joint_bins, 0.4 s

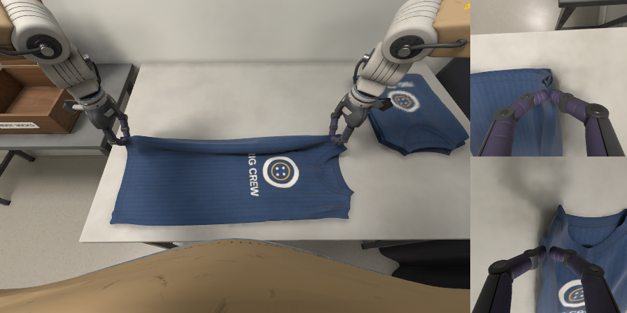R joints 106 31 -126 91 -62 13 -31, 429 -291 80, 0 0 -100, -100 -1 0, 0, tips 0 -9 144, 0 8 143. L joints 105 37 -123 91 -65 11 -36, 424 325 79, -1 0 -100, 100 1 -1, 0, tips 0 9 144, 0 -7 144. Torso joints 506. Base. Head 0 60. Camera 88 0 558, 49 0 -87, 0 -100 0

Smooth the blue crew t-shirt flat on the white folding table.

108 115 134 87 128 132 107 0 128 128 128 128 128 128 113 112 124 90 137 136 112 0 128 128 128 128 128 128 127 128 128 128 128 128
